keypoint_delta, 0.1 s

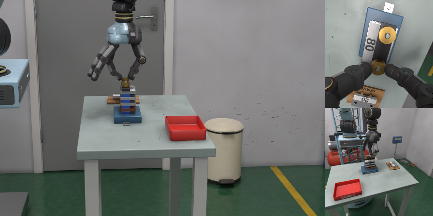R -121 385 1784, 1 100 0, -96 0 -30, 18, tips 0 -23 176, 30 108 169, 0 19 177, -30 110 169. Camera 533, 0 27 96, 100 -1 0

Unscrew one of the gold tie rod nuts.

R500503500496500498504500502t500499500i500502499m500500501r500500500
